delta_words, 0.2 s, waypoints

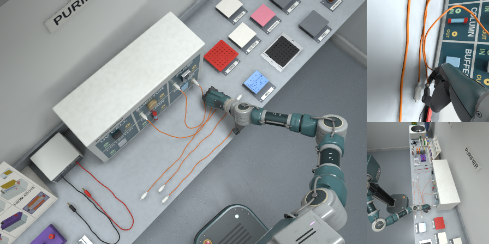R 141 1471 557, 1 64 77, -100 2 0, 3, tips 18 34 106, 19 58 108, 6 45 63, -10 42 57, -22 41 51. Base. Camera 1483, 1 96 28, 100 -1 0

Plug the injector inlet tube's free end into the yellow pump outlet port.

R right 1 up 37 near 2 tipnear 1 ccw 2 tipleft 2 close 2t502520489i503482488m500501499r500501499l500500500 B500500500
